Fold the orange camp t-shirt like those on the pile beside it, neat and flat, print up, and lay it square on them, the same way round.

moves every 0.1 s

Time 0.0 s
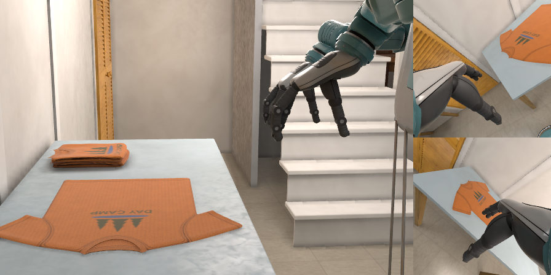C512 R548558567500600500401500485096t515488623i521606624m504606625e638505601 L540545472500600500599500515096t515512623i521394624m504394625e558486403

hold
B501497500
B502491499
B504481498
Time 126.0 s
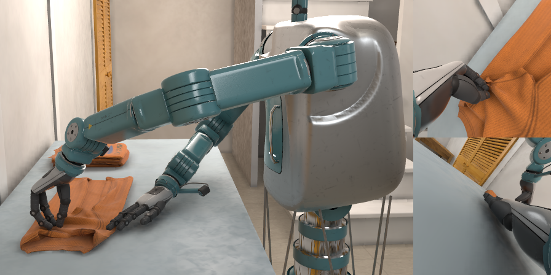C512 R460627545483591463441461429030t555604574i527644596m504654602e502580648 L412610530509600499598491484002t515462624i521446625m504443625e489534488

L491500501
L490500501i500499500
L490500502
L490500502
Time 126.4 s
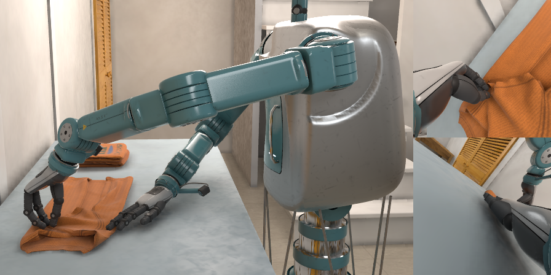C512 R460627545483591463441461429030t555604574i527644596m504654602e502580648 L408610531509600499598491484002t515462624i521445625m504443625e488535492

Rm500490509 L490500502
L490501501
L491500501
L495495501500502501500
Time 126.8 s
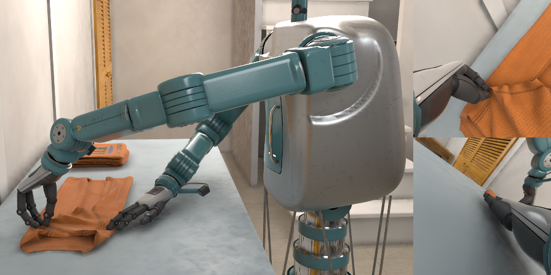C512 R460627545483591463441461429029t555604574i527644596m504653602e502580648 L405610531508600499598491484003t515461624i521445625m504443625e487537497

Rm500490510 L500490502500503501500
L503485501500504502500
L505483501501505502500t500503500i500496500m500499500
L505481500501506503500
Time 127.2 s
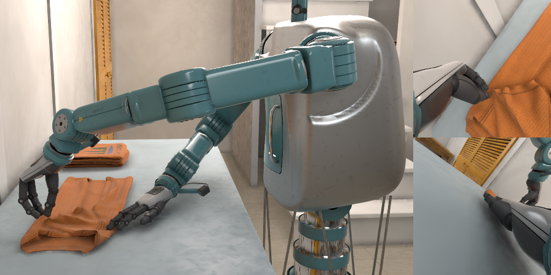C512 R460627545483591463441461429029t555604574i527644596m505653602e502580648 L406603532505600499597495478005t515463624i521443625m504442625e487534493

L505480501501507503500t500503500m500499500
L504480502501507503500e503487487
L504481502501506502500
L504484501500505502500
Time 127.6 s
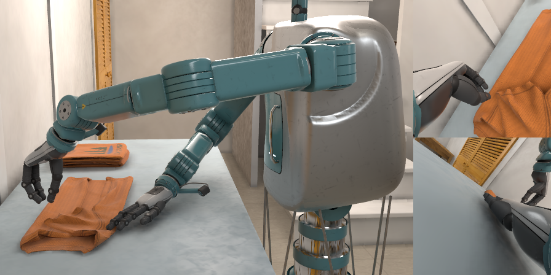C512 R460627545483591463441461430029t555604574i527644596m505653602e502580648 L408595533501600500595499469008t515465624i521441625m504442625e489529487

L504488500500504501500
Rm499490511 L502493500
hold
hold
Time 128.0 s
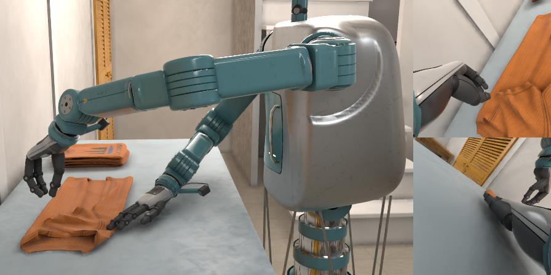C512 R460627545482591463441460430029t555604574i527644596m504653602e502580649 L409592533500600500594500466008t515465624i521441625m504442625e490527485

hold
hold
hold
Rm499491509 L499501500
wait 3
R500500501502501498500 L501500498500505500500
R500494501503502497500m500491509 L504500496499510499500
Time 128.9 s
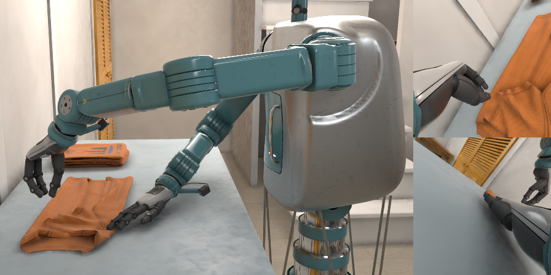C512 R460627545482591463441460430029t555604574i527644596m504653603e502580649 L409593532500600500593500464008t515465624i521441625m504442625e490527485

R500488500503503497500 L505501495498512499500
R500485500503504498500 L506501495498513499500
R500482500502505498500m500497502 L507500495498514498500
R500482499501505498500m500502498 L508500494498515498500
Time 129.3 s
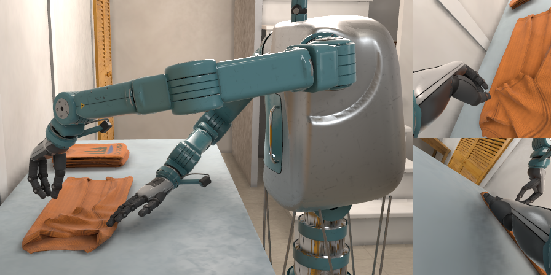C512 R460621545483593467436464432025t555604574i527644596m504645611e500579649 L411593530502600496585497447008t515465624i521441625m504442625e491529483

R500485499501505499500m500507493 L508501494498515498500
R500488500501505499500m500508493e498499497 L508501494498516498500
R500492501500506499500m500505494e499500498 L508500495498517498500
R499495503500507499500e502503498 L508500494498517498500
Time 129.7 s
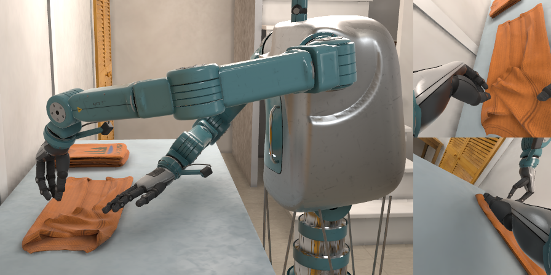C512 R460616545482593469430466437029t555604574i527644596m504653603e500579648 L415593528503600493570493429008t515465624i521441625m504442625e492530482

R498498506500507499500 L509500494498517498500
R496498510500508499500m500501499 L509500493498517498500
R495497514500509499500 L509501494498517498500
R494498517501509499500 L509501494498517499500
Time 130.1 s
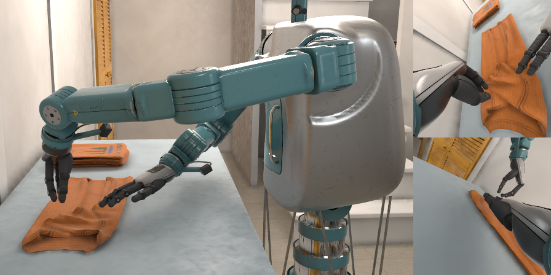C512 R458614549480594471423467446030t555604574i527644596m504654601e502580648 L418593525503599489550489414008t515465624i521441625m504442625e492532482

R493498521501509499500 L509501494498517499500
R491498524500510500500 L509501494498517498500e498498504
R490498527500511499500 L509501495498516498500
R489498529500511499500 L509501494498516499500
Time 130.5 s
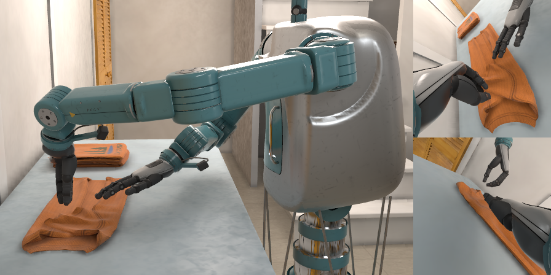C512 R455614559478594475415468457030t555604574i527644596m504654602e505582653 L422593522502599486528486405008t515465624i521441625m504442625e491532483

R489499529500511499500 L509501494498515499500
R489499530500512499500e506498515 L509501495498515499500t500501500m500499500
R489499531500512499500e505497515 L508501495499514499500
R489499531500512500500e505498515 L508502495499513499500
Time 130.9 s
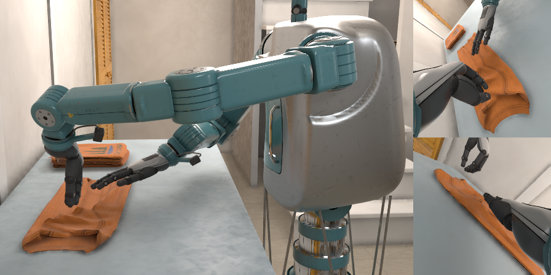C512 R450613572475594478409469472030t555604574i527644596m504654602e507581659 L426593520499599484506484401009t515465624i521441625m504441625e491532484

R489499530500511500500 L508502496499513499500
R489499528500511499500 L508502496499512499500
R491499527500511499500 L508504496499512499500
R492500524501511499500 L507507496499512499500
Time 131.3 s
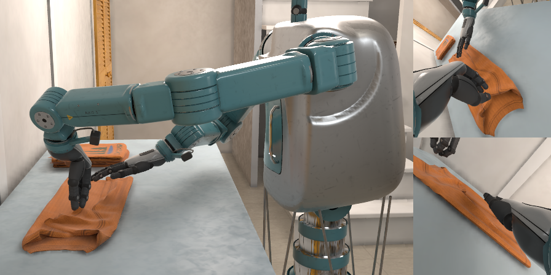C512 R446613584473595482405470488030t555604574i527644596m504654602e510581664 L429595518497598483488483402010t515466624i521441625m504441625e491533484

R492499521501510500500 L506510497500511499500
R493500517500509500500 L505513497500510500500
R495500514500509500500 L506515497500509500500
R497500510500508500500 L506516498500508500500
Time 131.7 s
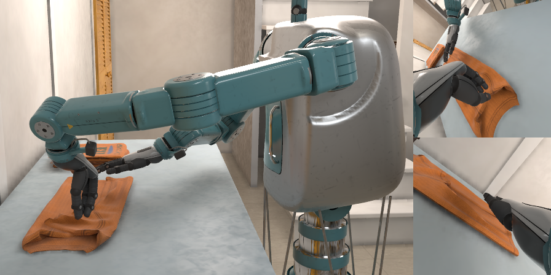C512 R443612592471595486404471501030t555604574i527644596m504654602e512581666 L431600517495598483473483405010t515466624i521441625m504441625e490535486

R498500506500508500500 L506515498500506500500
R499501502500507500500 L507514498
R500506500500506500500 L508512498500501500500
R500511500501506500500e501503492 L509511498
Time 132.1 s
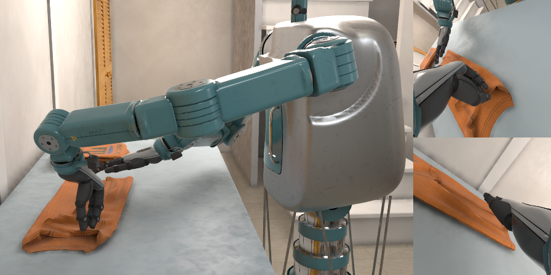C512 R442613594470595489405471511030t555604574i527644596m504654602e512583663 L434605516494598484468483407010t515466624i521441625m504441625e492538485

R500515500501505500500e502504492 L510510498
R500517500500505500500e503505493 L510509498
R501519499500504500500 L509509498
R500518499500504500500 L508508498e505500493
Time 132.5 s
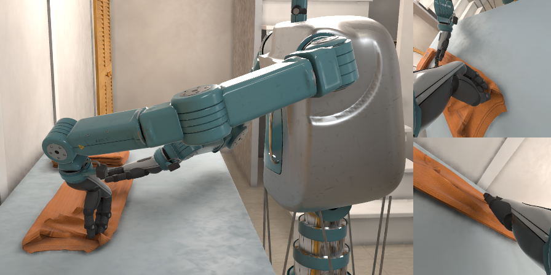C512 R442620594469595492406471517030t555604574i527644596m504654602e514585660 L438609515494598484468483407010t515466624i521441625m504441625e494540481

R500517500500504500500 L508507499
R501515500500503500500 L507505499i500499501
R500509500 L505505499
R500504500
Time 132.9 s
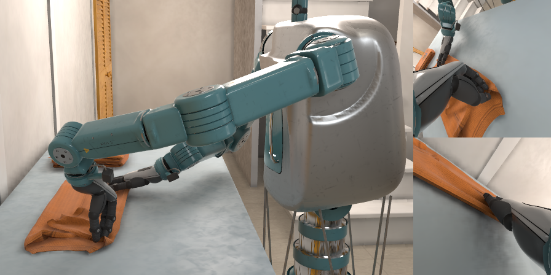C512 R443626594468595493407471521030t555604574i527644596m505655600e515586657 L440611515494599484468483407008t515466624i521443625m504442625e496540479

Rm499498503 Li500496501m500498501
Rm499497504
Ri500500501 Li501495502
Rm499496505 Li501494502
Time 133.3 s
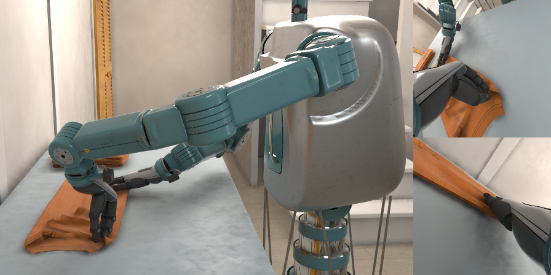C512 R443626594468595493407470521031t555604574i527644596m505656599e515586657 L441611515494599484468483407008t515466624i521443624m504442625e496540479

R499502500m499495505 Lm500497501
R499503500 Li501493502
R499504500i500500499m499495506
Rm499495506 L503504499i501493502
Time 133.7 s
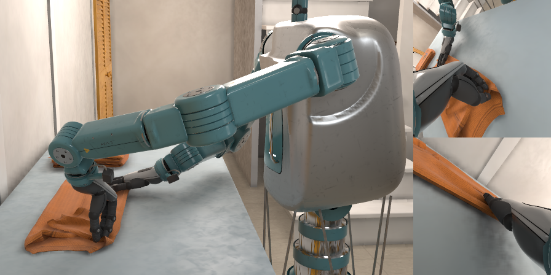C512 R442626594467594493407469521031t555604574i527644597m505655599e515586657 L440611515494599484468483407009t515466624i521443625m504441625e496540479

R499503501499498498500i500500499m498494507 L508504500499498500500m499498501
R498503501499495498500i500500501m498493507 L514504501499495500500i501492502
R496503501500494498500i500500501m499493508 L517504502499493500500
R495503500500493498500m500492508 L519505502500493499500m500498501
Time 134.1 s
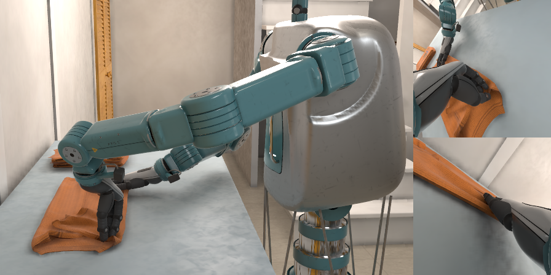C512 R441626594467594492406469516031t555604574i527644596m503655599e515586659 L445611515494598483474482405010t515466624i521441625m504440625e499540473

R495503500499492498500i500500499m501492509 L521505503500493499500
R495503500499491497500i500501498 L522505503499492499500
R495504500500491497500m501492509 L523505504499491499500i501492502
R494504499500491497500i500501498m501492509 L524505505499491499500e514496484
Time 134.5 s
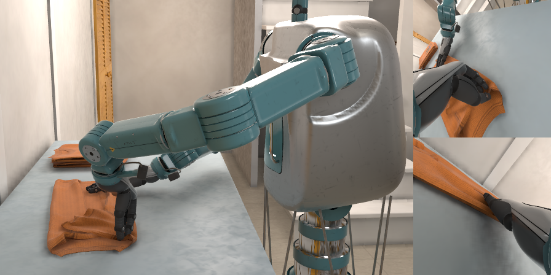C512 R439626594468594488405469506030t555604574i527643598m503655600e514584663 L453611517496598482485482403010t515466624i521441625m504440625e505539466

R494504498500490497500 L525505506499490499500
R493504497500489497500m502491509 L525505506499490499500
R493504497500489497500i501503496m502491509 L525505507500489499500
R494504496500489497500e488488507 L526505508500489499500m501499501
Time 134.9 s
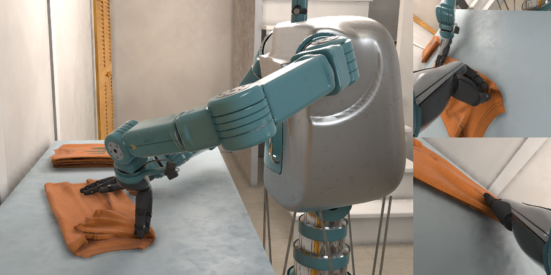C512 R436626593470594484406468492029t555604574i526642599m504654601e511581666 L463610520499598481500481402010t515466624i521441625m504440625e511537460

R493505495500489497500i501503495 L526505510499489499500
R493504495500490497500i500501498 L523505510499490499500
R497504497500493496500m501492509 L514505506
L505505501500498499500
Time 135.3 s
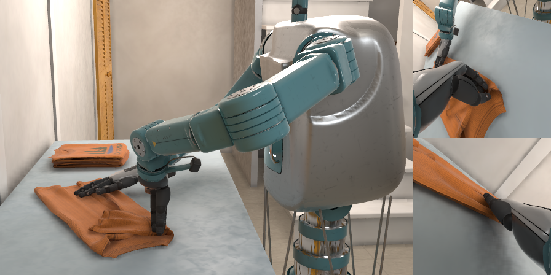C512 R434626591472594480407468481029t555604574i527642599m504654602e508578668 L471610523501598481512481403010t515466624i521441625m505440626e515537457

hold
R500505499i500503496m501491509 Lm499499500
hold
Ri501503495
hold
Ri500502497 Li500492501
hold
Lm500500501
Rm500491509 Li501493502
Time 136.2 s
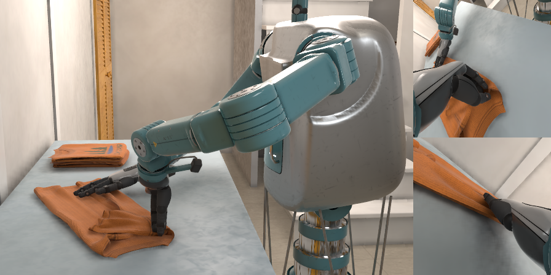C512 R434626591472594480407468480029t555604574i526642599m505653602e508577668 L472611523502598481513481403010t515466624i521440625m504440625e515537457

R500505499500498497500 L503505501499499499500t500499500i500496501m500501500
R498505496501494497500 L511505505499494499500t501494499i500501500m500502499
R495505494501490497500 L519504510499490499500t501490497i500504499m500503498
R493505491501488496500i501502497 L523503513499488500500t501493498
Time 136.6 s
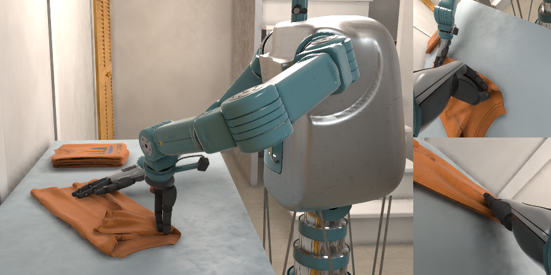C512 R433626590473594478409468474028t555604574i526642599m504653602e506576668 L476611525504598481520480404003t516461623i521443624m504443624e516537456

R493505490501488496500 L522502514499488500500t500497499i500500501
R493505489501487497500m501492509 L520502515499488499500t500501501i500497501m500499501
R493506488501487497500i500503496 L519502516499487499500t500502501e499504501
R494505487501487496500i500503495 L519502516500487499500t500502501
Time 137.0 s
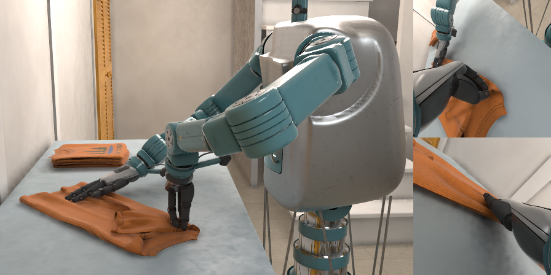C512 R429626585477594474415468459029t555604574i527642599m504654602e500572667 L484611532507598480536479409000t516460623i520445623m504444624e517539456

R494505487501487496500i500504494m501491509 L517501516500487500500
R495505486501487497500i501504494 L516502517499487500500t500502501
R495505485501488497500i501503495 L514502518499487499500i501497502m500499501
R496505484502488497500i500501498 L512501518500488499500
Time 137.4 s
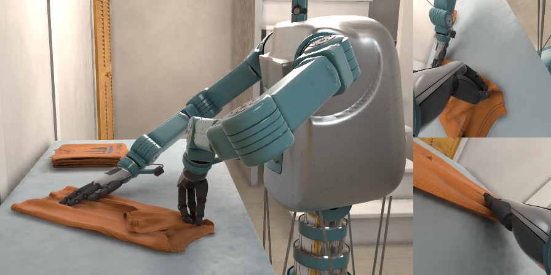C512 R427626580482594470423468445030t555604574i527643597m504654602e493566664 L491611539511598481552478418003t516462624i521444624m504444624e516543459

R496505484502488497500m501491509 L511501517500488500500
R497505483502488497500 L510502516500488500500i500498501m500500501
R498505483502488497500m501490509 L509502516500488499500
R499505483502488497500 L508502516499488499500
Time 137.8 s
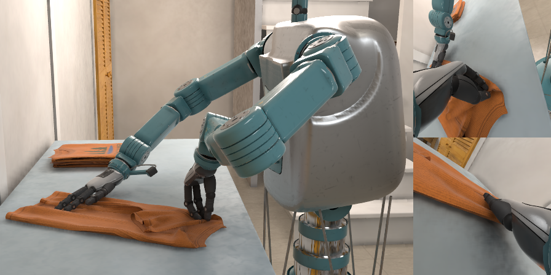C512 R425626573487594468433468433029t555604574i526642599m504654602e484557657 L496611545515598484566478428003t516462624i521444625m504444625e513549463

R499505484502489497500i501503496 L507503516499488499500t500499500
R500505484503489497500i501503495 L505502515500489500500
R501505484503490498500i501503495 L504502514500490500500m501500500
R501504484503490498500i501503494m501491510e491481461 L503502513499490499500
